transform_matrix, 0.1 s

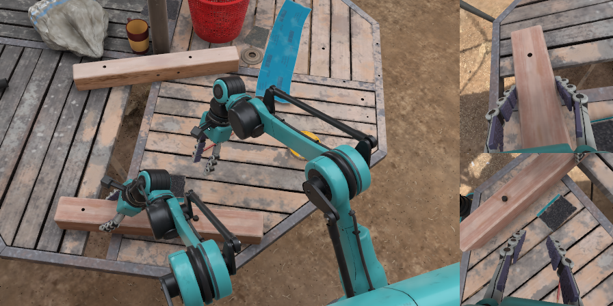R 621 -158 126, -10 39 -92, 99 -7 -13, 47. L 680 129 57, 38 43 -82, 75 -67 0, 74. Camera 77 251 1307, 38 -36 -85, -62 -79 5
right matrix: 0.119 0.988 -0.096 0.621 0.919 -0.073 0.388 -0.158 0.376 -0.135 -0.917 0.126; gripper: 0.047
left matrix: 0.545 0.746 0.382 0.680 0.610 -0.666 0.429 0.129 0.575 -0.001 -0.818 0.057; gripper: 0.074

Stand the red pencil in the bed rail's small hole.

right matrix: 0.091 0.992 -0.090 0.661 0.992 -0.082 0.095 -0.181 0.087 -0.098 -0.991 0.117
left matrix: 0.547 0.745 0.381 0.680 0.612 -0.667 0.426 0.129 0.572 0.000 -0.820 0.056; gripper: 0.060
